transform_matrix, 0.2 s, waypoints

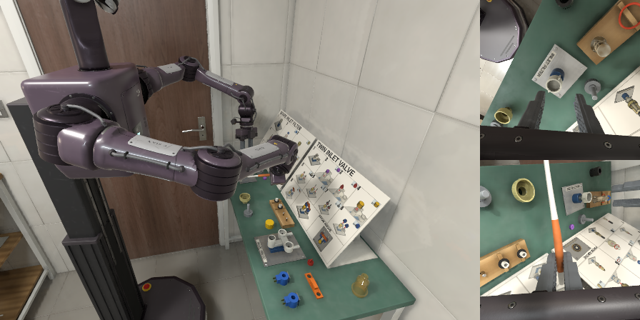R 572 118 174, 0 71 -71, 0 71 71, 9. L 499 400 137, -1 -19 -98, 78 61 -12, 40. Base. Camera 380 -691 701, 7 87 -49, 100 -8 0
right matrix: -1.000 0.000 0.000 0.572 0.000 0.706 0.709 0.118 0.000 0.709 -0.706 0.174; gripper: 0.009
left matrix: -0.622 0.783 -0.006 0.499 0.770 0.610 -0.186 0.400 -0.142 -0.120 -0.983 0.137; gripper: 0.040
base: 0.000 0.000 0.000

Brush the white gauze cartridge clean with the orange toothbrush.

right matrix: -1.000 0.000 0.000 0.572 0.000 0.705 0.709 0.118 0.000 0.709 -0.705 0.175; gripper: 0.000
left matrix: -0.475 0.880 -0.002 0.504 0.878 0.473 -0.069 0.449 -0.060 -0.034 -0.998 0.124
